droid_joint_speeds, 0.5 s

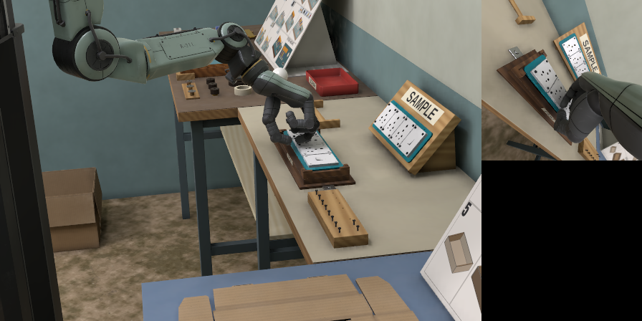R joints -46 -3 92 -41 -71 32, 467 207 42, 10 -42 -90, 97 23 0, 0, tips 22 43 129, 24 69 130, 8 52 89, -14 48 80. Torso joints 794. Base. Camera 528 -1388 619, -10 93 -36, 99 9 -4

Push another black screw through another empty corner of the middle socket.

[0.21, -0.10, 0.19, 0.08, 0.07, -0.24, 1.00, 0.000, 0.000, 0.000, 0.000, 0.000, 0.000, 0.000, 0.000, 0.000, 0.000, 0.000, 0.000, 0.000, 0.000, 0.000, 0.000]
